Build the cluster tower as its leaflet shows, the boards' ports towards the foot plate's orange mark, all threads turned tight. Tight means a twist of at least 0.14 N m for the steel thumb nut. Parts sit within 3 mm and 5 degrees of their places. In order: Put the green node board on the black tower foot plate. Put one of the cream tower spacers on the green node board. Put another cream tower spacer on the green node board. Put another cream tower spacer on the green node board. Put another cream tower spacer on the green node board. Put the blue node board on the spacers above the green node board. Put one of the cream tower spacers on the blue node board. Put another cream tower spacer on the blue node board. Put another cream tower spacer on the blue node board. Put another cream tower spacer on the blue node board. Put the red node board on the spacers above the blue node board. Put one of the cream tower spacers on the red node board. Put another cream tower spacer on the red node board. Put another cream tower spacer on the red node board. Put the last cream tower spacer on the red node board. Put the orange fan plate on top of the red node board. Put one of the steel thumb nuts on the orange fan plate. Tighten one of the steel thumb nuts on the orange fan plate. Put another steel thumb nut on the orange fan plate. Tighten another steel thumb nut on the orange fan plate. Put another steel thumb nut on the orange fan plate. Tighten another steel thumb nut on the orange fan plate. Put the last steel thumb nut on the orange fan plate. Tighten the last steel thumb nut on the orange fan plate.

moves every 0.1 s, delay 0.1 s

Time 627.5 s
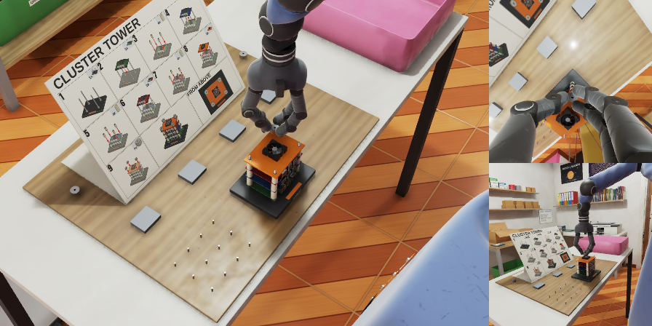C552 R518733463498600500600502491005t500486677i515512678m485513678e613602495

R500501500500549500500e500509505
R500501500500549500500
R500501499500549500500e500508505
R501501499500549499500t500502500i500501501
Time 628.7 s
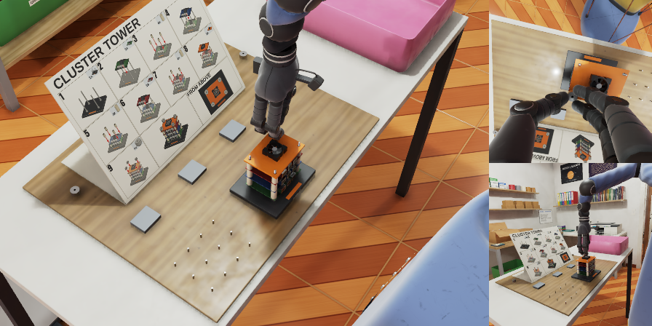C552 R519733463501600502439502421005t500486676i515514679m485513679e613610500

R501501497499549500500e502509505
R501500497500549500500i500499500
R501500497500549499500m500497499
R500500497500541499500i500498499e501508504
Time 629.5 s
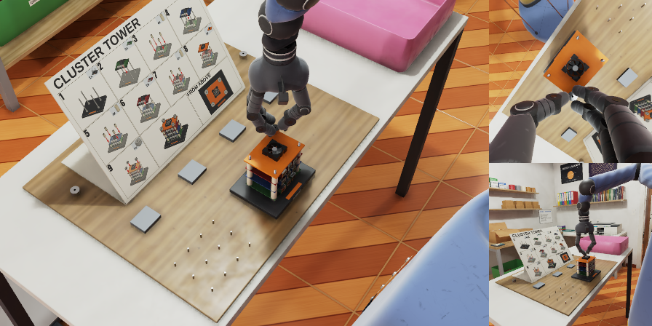C552 R520732463502600500401502490002t500487676i515512678m485511677e614613502

R499497499501456500500t500499500i500501500m500501500e501493497
R499498499500453500500m500502501e501494497
R499499500500452500500m500502501
R499499500500452500500e502495498
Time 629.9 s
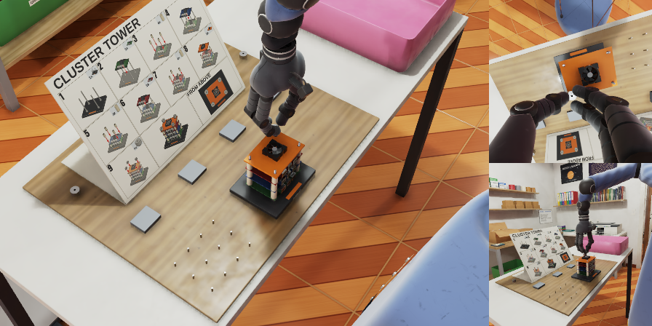C552 R519731463501600501429502429003t500486676i515513678m485511678e614610500

R499499500500453500500
R498499499500453500500e502495498
R499499499501452501500
R499498499501452501500m500501500e502495497
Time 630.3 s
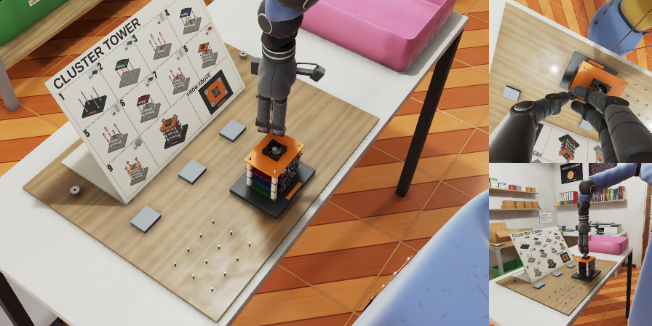C552 R519732463500600501492501400004t500486676i515513678m485512678e614607498

R499498498500452500500
R498499498500452500500e501495497
R498500498500453500500
R499499498500453501500
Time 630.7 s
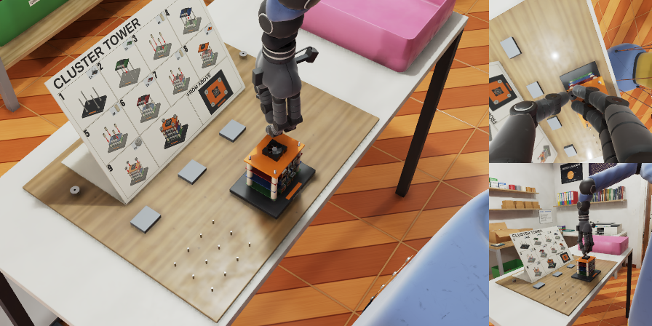C552 R518732463500600501559501420004t500486676i515513678m485513678e613604497

R499498498500453501500e503496498
R499498498501452501500
R499498497501452500500
R500499497500452500500e501496497
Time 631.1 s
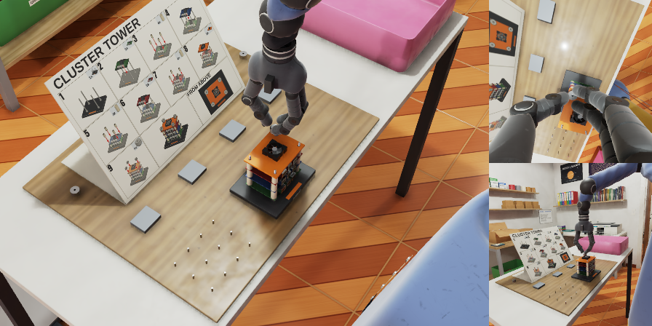C552 R518731463499600501598501478004t500486676i515513678m485513678e614602496

R500499497500453500500
R500499497500453500500e501495497
R500499497500452501500
R500499498500452501500e501495496
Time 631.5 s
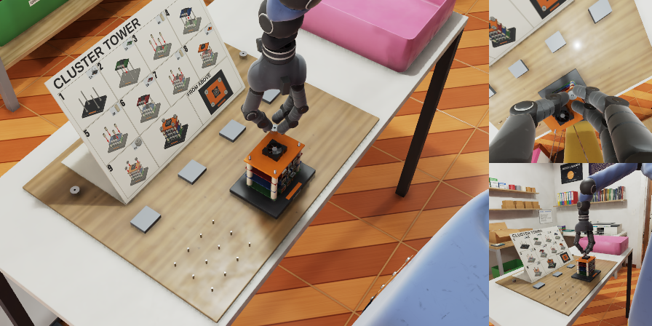C552 R518731462499600499588502547004t500486676i515513678m485513678e614599494

R501499498500453500500
R500498498501453500500
R501498498501452500500e500494496
R501499498500452500500e500493496
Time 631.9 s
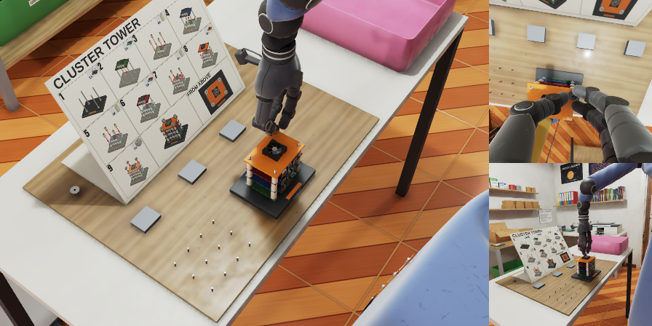C552 R518731462500600499536501593004t500486676i515513678m485513678e613596491

R501499498500453500500
R501500499500453500500e499494496
R501502499500458500500
R500504499500473500500
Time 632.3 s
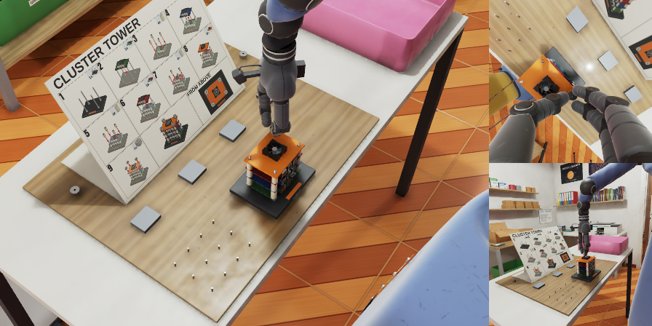C552 R519732462501600499470501595004t500486676i515513678m485513678e611593489

R500505499500488500500
hold
Rt500500501
hold
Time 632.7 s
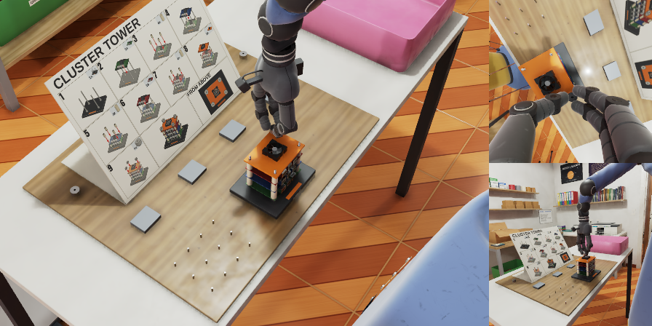C552 R519733462501600499460502592004t500486676i515513678m485512677e611593489

R500501498500500500500
Rm500501501
R500501499
R500501499500504500500
R500501499500514500500i500499501e501503502
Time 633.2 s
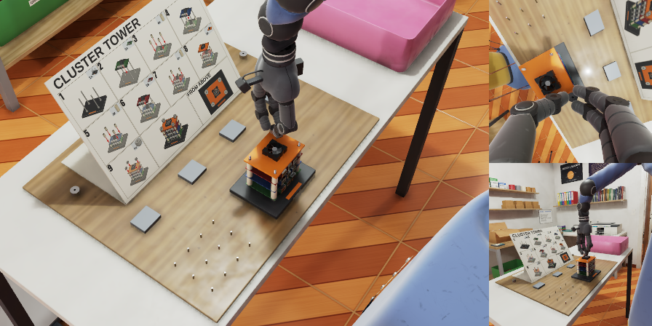C552 R519733462501600499461502592004t500486677i515513678m485513678e611594489

R499501499500525500500
R499501498500537500500m500500501
R499501499500545500500e502510508
R499501499500549500500i500501500
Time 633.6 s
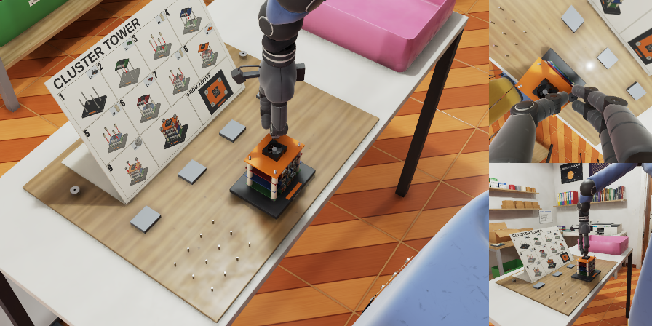C552 R518733462500600499518502598005t500485677i515511678m485514679e612596491

R499501499500550499500
R499501499500549499500i500502500m500498499e502511507
R499501499500549500500
R499500499500549500500e503509506
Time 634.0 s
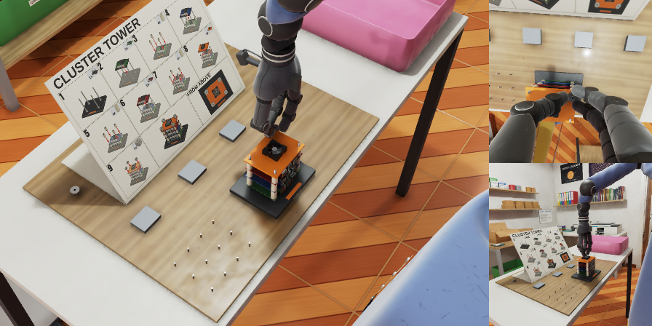C552 R518733462499600499572501569005t500485677i515512678m485514679e613599493

R500501499500549500500t500501499i500502501m500497499
R500501499500549500500e501509506
R500500500500550500500i500502501
R500500500500550499500t500502500m500497499e500509506
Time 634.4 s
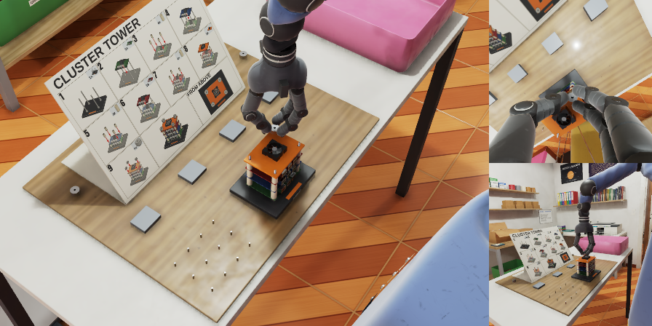C552 R518733463498600500600502505006t500485677i515512678m485514679e613602495

R500500500500549499500m500496499
R500500500500549500500m500496498e500508505
R500500500500549500500t500502499
R501500500500549500500t500502499m500496498e501508505
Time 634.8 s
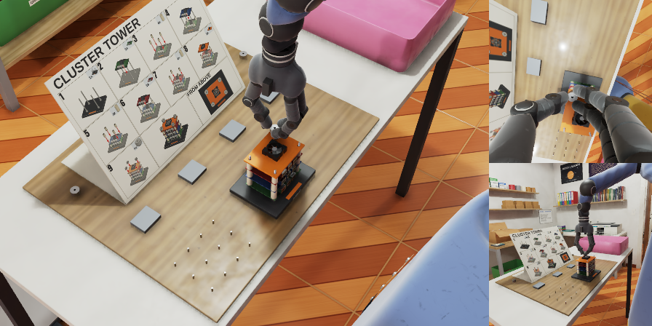C552 R518733463499600501573502432005t500485677i515513679m485512678e613605497

R501501500500549500500
R501500499500549499500t500502499m500497499e500508505
R502500499500549499500
R502500499500549499500t500503499i500499500e501508505
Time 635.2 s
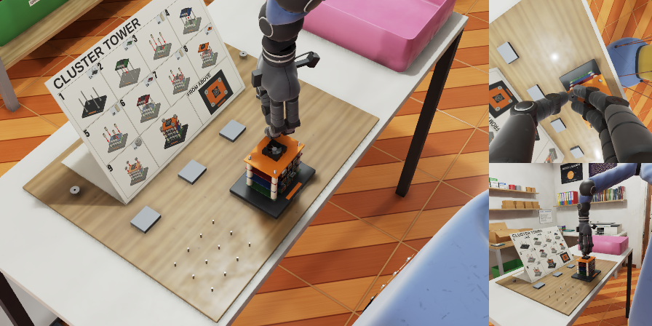C552 R518733463500600502520502402005t500485677i515513678m485512677e613607499

R502500498500549500500
R501500498500549500500e501508504
R500501498500550500500i500501500m500496499
R501501498500550499500i500501500e500508505
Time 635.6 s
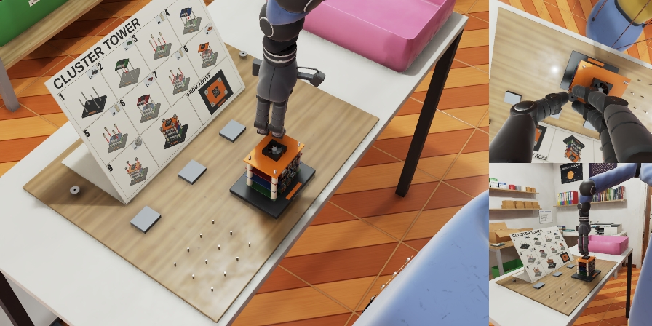C552 R519733463500600502450502413004t500486677i515512678m485512678e613610500

R501501497500548499500
R500500497500540500500i500502500
R500500498500530500500i500503501e502506503
R500501499500517500500
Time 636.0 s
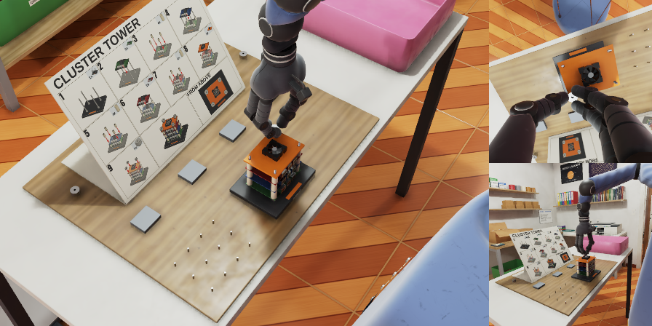C552 R520733463501600501411501454003t500486677i515510677m485513678e613612501

R499501499500507500500i500504502
hold
Ri500505502
R500500499t500498499i500510502m500501499
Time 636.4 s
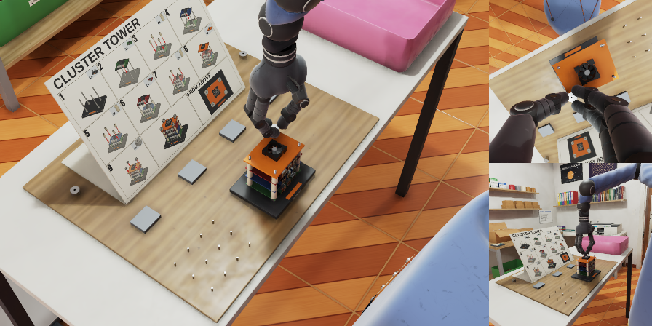C552 R519733463501600500409501459004t500486677i515511677m485513678e613612501

R500499499500500500500t500496499i500512502m500503499
R500497499500497500500t500496499i500510501m500504499
R500494499500487500500t500496500i500506501m500504500
R500494499500476501500t500498501m500503501
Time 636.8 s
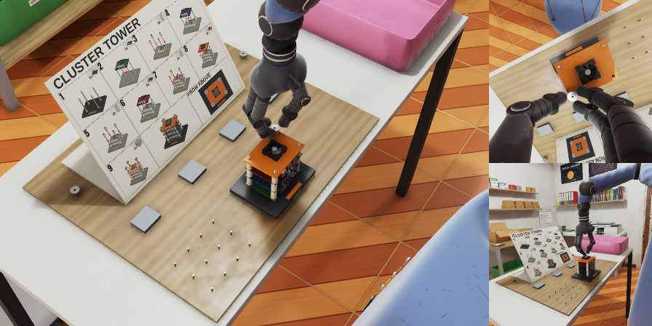C552 R519732463501600500413501451015t500481676i515522679m485516677e614612501

R499496499500465501500i500499500e506496499
R500498499499457501500i500497499e505495498
R500499498499453501500i500494498
R501499498499453501500i500493498
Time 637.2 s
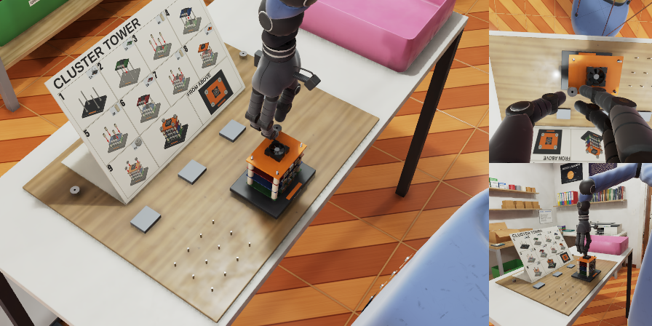C552 R519732463499600499462499407017t500480677i515521678m485518678e615609500

R501500499499453500500i500493498e502498499
R499499500498454500500i500498500
R497499499499460500500e497496497
R497500499499469500500
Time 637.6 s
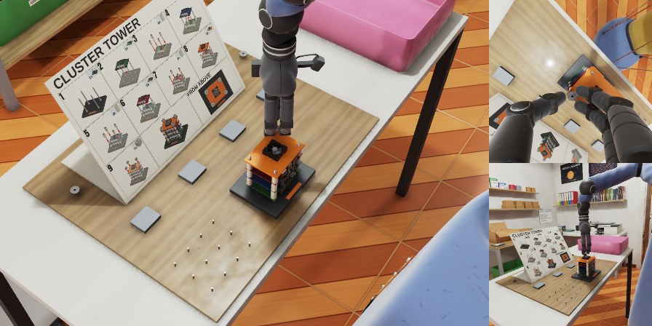C552 R519732464501600497518497402015t500480677i515518678m485518678e615608499

R499502498500482500500
R500505498500493500500
R500505498500498500500
R500504499
